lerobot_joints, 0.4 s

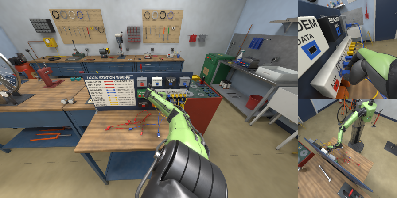R joints 16 60 63 -86 145, 376 -779 217, 35 -64 -69, -87 -49 1, 1, tips 13 36 123, 16 60 124, 7 45 62, -10 43 56. Torso joints 832. Base. Head -60 36. Camera 92 -71 724, 41 -71 -58, -86 -50 0
{"j1.pos": 16.2, "j2.pos": 60.4, "j3.pos": 63.2, "j4.pos": -86.1, "j5.pos": 145.0, "grip.pos": 1, "thumb_x.pos": 12.9, "thumb_y.pos": 36.3, "thumb_z.pos": 122.5, "index_x.pos": 15.7, "index_y.pos": 60.1, "index_z.pos": 124.2, "middle_x.pos": 6.8, "middle_y.pos": 45.1, "middle_z.pos": 62.5, "ring_x.pos": -9.9, "ring_y.pos": 42.6, "ring_z.pos": 55.6, "t1.pos": 831.9, "forward.pos": 0.0, "left.pos": 0.0, "turn_left.pos": 0.0, "pan.pos": -59.8, "tilt.pos": 35.5}

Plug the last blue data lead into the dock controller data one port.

{"j1.pos": 12.8, "j2.pos": 60.7, "j3.pos": 66.1, "j4.pos": -84.7, "j5.pos": 150.8, "grip.pos": 0, "thumb_x.pos": 19.6, "thumb_y.pos": 68.3, "thumb_z.pos": 106.1, "index_x.pos": 22.5, "index_y.pos": 28.0, "index_z.pos": 107.1, "middle_x.pos": 6.7, "middle_y.pos": 44.3, "middle_z.pos": 63.2, "ring_x.pos": -9.9, "ring_y.pos": 42.1, "ring_z.pos": 55.7, "t1.pos": 831.7, "forward.pos": 0.0, "left.pos": 0.0, "turn_left.pos": 0.0, "pan.pos": -59.8, "tilt.pos": 35.5}
